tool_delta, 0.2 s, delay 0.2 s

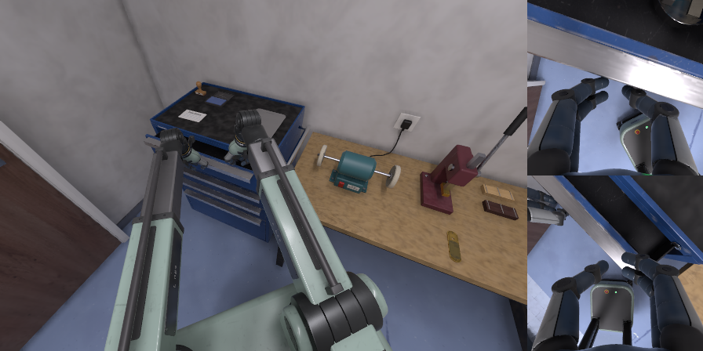R -99 579 579, -23 93 27, 91 11 39, 18, tips 0 -18 146, 12 17 147, -12 17 147. L -288 671 641, 6 93 36, 98 0 -17, 18, tips 0 18 146, 12 -17 146, -12 -17 147. Camera 1583, 0 75 66, 100 0 0

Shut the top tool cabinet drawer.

R500500500500500500499t500500500i500500500m500500500 L552515522500504500501t500500500i500500500m500500500
